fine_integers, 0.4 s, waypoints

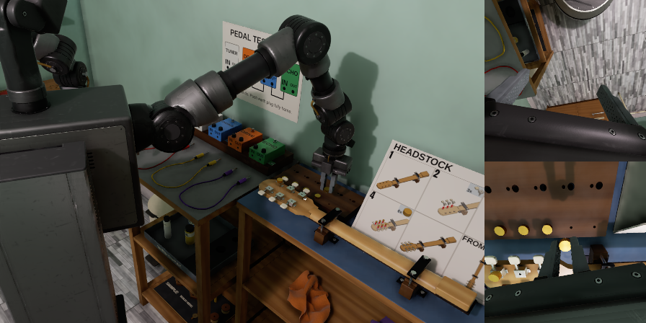R 134 -757 95, 0 -1 -100, -80 -60 0, 18. L 454 -52 211, 0 0 -100, 0 100 0, 110. Base. Camera -745 -138 829, 79 -30 -53, -33 -94 3
13408,-75702,9514,28095,-13944,47,1771,45362,-5174,21092,11,-31412,-16,11000,0,0,0

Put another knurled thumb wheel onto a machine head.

14927,-72766,12532,31439,-191,33,0,45368,-5146,21137,10,-31410,-7,11000,23,6,-2
